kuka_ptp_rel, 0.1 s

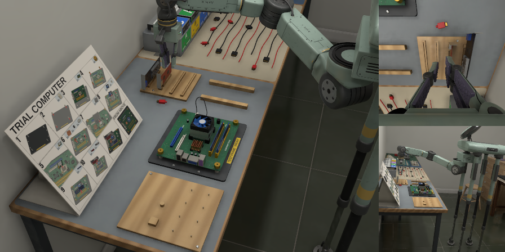R joints 50 102 -84 75 -79 99 -63, 809 -114 106, -1 0 -100, 100 -1 -1, 16. Torso joints 601. Base. Camera 302 1089 936, 26 -71 -65, -94 -33 -1

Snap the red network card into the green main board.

PTP_REL {A1 -0.46, A2 -0.52, A3 -0.51, A4 -1.57, A5 -0.55, A6 -0.42, A7 -1.24}
